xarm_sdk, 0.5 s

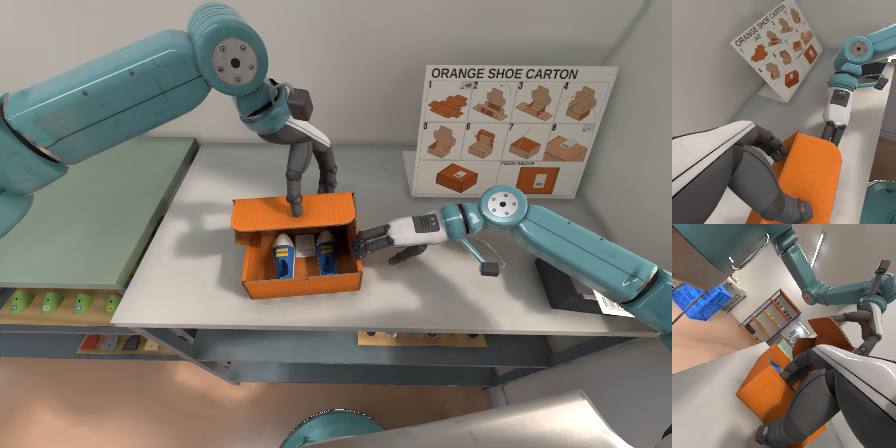R 414 -139 869, 13 47 -87, 6 88 48, 68, tips 15 5 125, 21 88 125, 4 88 125. L 456 -29 1010, -42 3 -91, -71 62 35, 70, tips 15 -5 124, 21 -90 126, 4 -88 126. Base. Head -10 52. Camera 150 -12 1331, 61 -11 -79, -17 -99 0
right.set_servo_cartesian([413.5, -139.3, 869.0, 151.2, 5.0, 173.1])
right.set_gripper_position(601)
right.move_thumb(15.1, 5.2, 124.7)
right.move_index(21.0, 87.9, 125.3)
right.move_middle(3.9, 88.2, 125.2)
left.set_servo_cartesian([455.7, -29.0, 1009.9, 159.1, -13.8, -125.8])
left.set_gripper_position(616)
left.move_thumb(15.1, -4.5, 124.3)
left.move_index(20.7, -89.8, 125.6)
left.move_middle(4.3, -88.4, 125.5)
base.move(0.0, 0.0, 0.0)
head.move(-9.9, 52.0)

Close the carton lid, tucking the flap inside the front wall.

right.set_servo_cartesian([412.2, -141.7, 854.9, 153.8, 4.5, 173.3])
right.set_gripper_position(467)
right.move_thumb(15.1, 5.3, 124.7)
right.move_index(21.2, 79.6, 126.2)
right.move_middle(4.9, 77.3, 124.2)
left.set_servo_cartesian([434.6, -32.6, 980.4, 175.7, -14.3, -118.3])
left.set_gripper_position(611)
left.move_thumb(15.2, -4.7, 124.3)
left.move_index(21.5, -89.6, 125.8)
left.move_middle(4.6, -88.8, 125.5)
base.move(-0.1, 0.1, 0.0)
head.move(-9.8, 52.0)
